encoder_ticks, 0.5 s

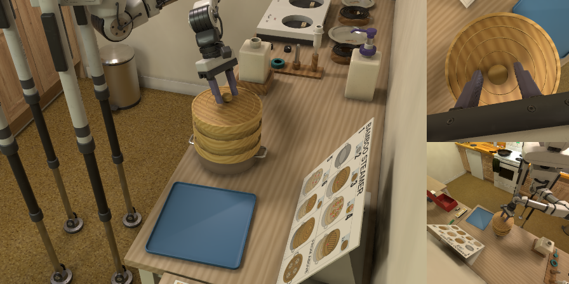R joints -33 100 80 132 94 75 -53, 587 -266 230, 27 -31 -91, -76 -65 0, 50. Torso joints 669. Base. Camera 537 -1369 972, 0 77 -64, 100 -3 -3
1671,3191,2954,3547,3121,2906,1450,50,669,0,0,2048

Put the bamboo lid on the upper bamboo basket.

1638,3243,2813,3547,2985,2966,1465,95,669,0,0,2048
